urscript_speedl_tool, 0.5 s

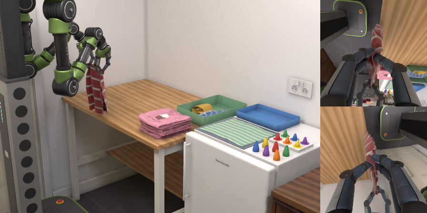R -334 650 2481, -16 98 14, -79 -4 -61, 0, tips 0 -8 145, 12 3 147, -12 3 147. L -428 649 2604, 10 98 -19, 80 4 60, 0, tips 0 6 145, 12 -6 147, -12 -4 147. Base. Camera 956, 0 33 94, 100 0 0

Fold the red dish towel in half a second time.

speedl(in_tool([0.020, 0.007, 0.089, -0.05, 0.00, 0.00]), a=5) # right
rq_move(255) # right
set_thumb([0.000, 0.000, 0.000]) # right
set_index([0.000, 0.000, 0.000]) # right
set_middle([0.000, 0.000, 0.000]) # right
speedl(in_tool([0.017, -0.008, 0.093, 0.05, -0.01, -0.01]), a=5) # left
rq_move(255) # left
set_thumb([0.000, 0.000, 0.000]) # left
set_index([0.000, 0.000, 0.000]) # left
set_middle([0.000, 0.000, 0.000]) # left
set_base([0.000, 0.000, 0.000])
